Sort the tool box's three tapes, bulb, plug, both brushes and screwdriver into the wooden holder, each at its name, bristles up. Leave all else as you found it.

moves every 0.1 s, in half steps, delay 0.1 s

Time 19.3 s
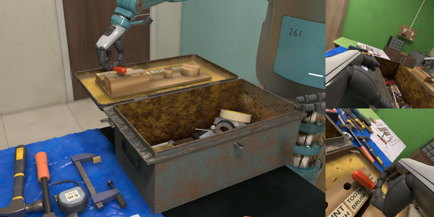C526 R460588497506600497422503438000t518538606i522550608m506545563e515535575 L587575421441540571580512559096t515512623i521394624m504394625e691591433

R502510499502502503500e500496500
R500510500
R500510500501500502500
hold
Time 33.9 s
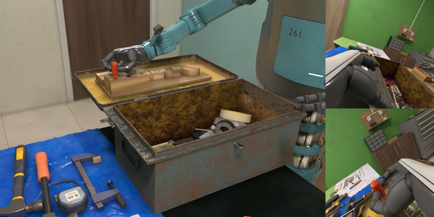C526 R463584484472533410404501530007t518531607i519561609m506545562e533566584 L587575421441540571580512559096t515512623i521394624m504394625e691591433

Rt500497500i499502499
Rt500495500i499507500m500499502
Rt499494501i499508500m500498506
Rt499496500m500498507
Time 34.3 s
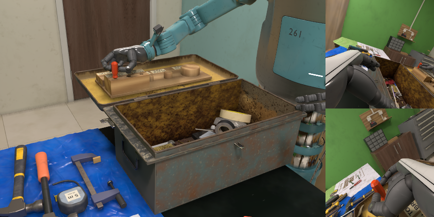C526 R463584484472533410404501530013t518527607i518565608m506545563e533566584 L587575421441540571580512559096t515512623i521394624m504394625e691591433

Rm500499507
Rm500500506
hold
hold
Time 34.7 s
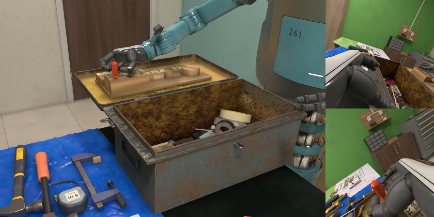C526 R463584484472532410404501530019t517523607i517571608m506543571e533566584 L587575421441539571580512559096t515512623i521394624m504394625e691591433

R505488518t501505500i501494500m500500501
R513474533501498502500e508474536
R518464526506490505500i501494500e506468537
R522460507511482512500t500502500
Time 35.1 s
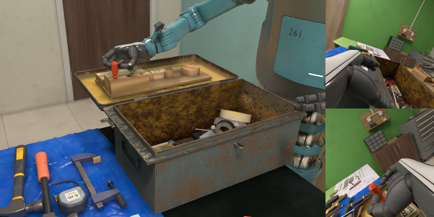C526 R464581488473533410404500529013t517527607i518566608m506543574e533563588 L587575420441539571580512559096t515512623i521394624m504394625e691591433

R522460490514476517500 L500500500
R521462478515472519500t500502500
R527468472518472519500t500499499i500498499
R529474468518472519500t500503498i500495498m500500498
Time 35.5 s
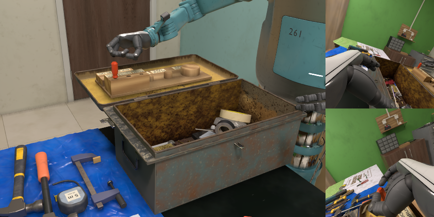C526 R470573486484539409402488512010t517529607i518564608m506543574e531555592 L587575421441539571580512559096t515512623i521394624m504394625e692591434

R536482464518472519500t500500499i500499499m500500501
R544492458521474520500t500501501i499502501
R554506451522476519500t500500501
R560516447522476519500
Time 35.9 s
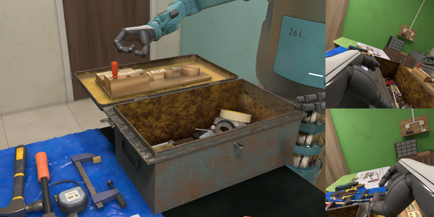C526 R478570478495551414404473490008t517530606i518562607m506543574e527550591 L587575421441540571580512559096t515512623i521394624m504394625e692591434

R565524443522476519500
R569528441524476520500e481514458
R568530444524476520500
R562532448524478517500
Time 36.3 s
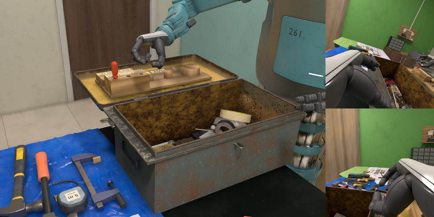C526 R492575466501565424412464468008t517531606i518564608m506543575e524553583 L587575421441540571580512559096t515512623i521394624m504394625e692591434

R554534456524476517500
R546532464522476519500i500500499
R536534475522476519500
R529536482524476517500
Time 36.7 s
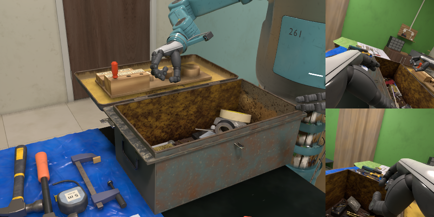C526 R502582458503576435423460450008t517531606i518564608m506543575e520556574 L587575421441540571580512559096t515512623i521394624m504394625e692591434

R521536488524474517500
R516534491523474516500
R514534493523476516500
R515536494523476516500
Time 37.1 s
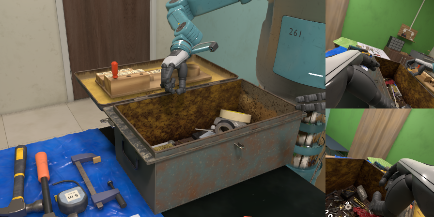C526 R509591455503588452442462428008t517531606i518564607m506543575e517553568 L587575421441540571580512559096t515512623i521394624m504394625e692591434

R515536494524474517500
R516536491524474517500e485480467
R516536491523476516500e486482466
R517536493523476516500e489486466
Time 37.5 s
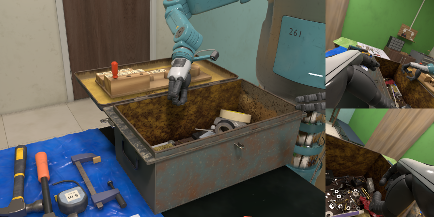C526 R512599454498595468462470413008t517531606i518564607m506543575e514550562 L587575421441540571580512559096t515512623i521394624m504394625e692591434

R517536493522474519500e491488462
R517536493522474519500
R517538493523476516500
R517538493523476516500
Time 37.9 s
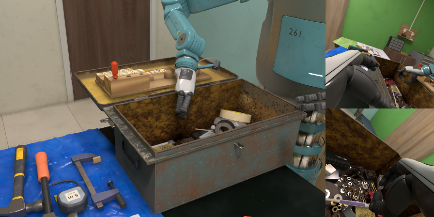C526 R515607453490598484482482403008t517531606i518564607m506543575e512548554 L587575421441540571580512559096t515512623i521394624m504394625e692591434

R517536493523474516500
R517536493523476516500
R515534494521478517500
R515532494520478515500
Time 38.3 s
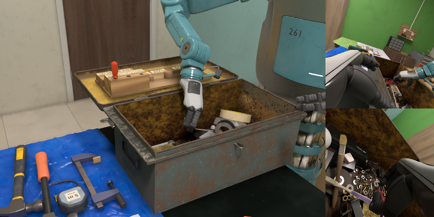C526 R518615452480598498502498400008t517531606i518564607m506543575e512547545 L587575421441540571580512559096t515512623i521394624m504394625e692591434

R514530495518480512500
R511526495515484511500
R511522495512486511500
R511518498511488509500
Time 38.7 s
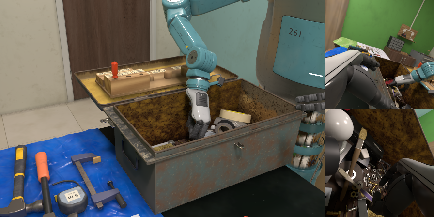C526 R521622451470595508516513402008t517531606i518564607m506543575e513547536 L587575421441540571580512559096t515512623i521394624m504394625e692591434

R507514500509490506500
R506512498508492504500
R503508498
hold
